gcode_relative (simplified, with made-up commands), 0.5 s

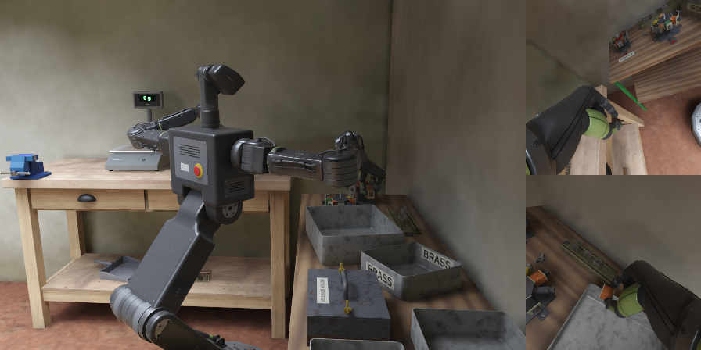R 417 -386 157, 14 17 -98, 81 -58 1, 9, tips 15 31 124, 15 63 125, 7 45 63, -10 43 56, -22 41 51. L 334 309 222, 1 0 -100, -87 50 -1, 0, tips 15 -36 124, 16 -58 125, 6 -43 75, -10 -40 66, -21 -39 59. Base. Camera -909 -1302 562, 65 73 -21, 74 -67 -2

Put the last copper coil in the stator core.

T1 G91 G1 X45.4 Y73.1 Z-39.6 A-1.3 B0.6 C18.6 S0.0
T2 G91 G1 X0.8 Y0.4 Z-0.3
